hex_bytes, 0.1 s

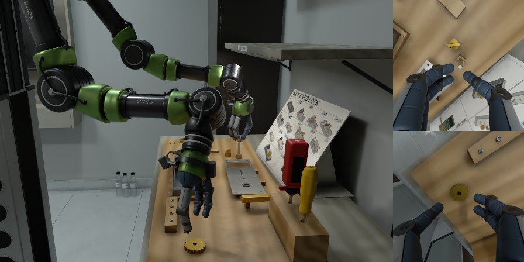R -5 372 639, 0 100 0, 41 0 91, 52, tips 0 -35 146, 12 34 147, -12 34 147. L 165 361 1208, -6 100 0, 78 4 63, 15, tips 0 17 145, 12 -16 147, -12 -15 147. Base. Camera 465, 0 27 96, 100 0 0

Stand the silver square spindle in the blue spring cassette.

800800800800800800946800800800800800800800800800800800800800800800E14800800800800800800800800800800800800
